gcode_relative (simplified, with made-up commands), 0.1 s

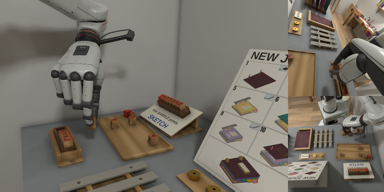R 534 12 89, -1 -4 -100, -79 -61 4, 7, tips 21 45 176, 23 82 178, 10 64 90, -15 60 80, -31 59 73. Base. Camera 223 -442 295, 72 64 -27, 66 -75 2

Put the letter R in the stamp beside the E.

G91 G1 X-6.9 Y12.9 Z0.1 A0.0 B-0.1 C-9.7 S0.0
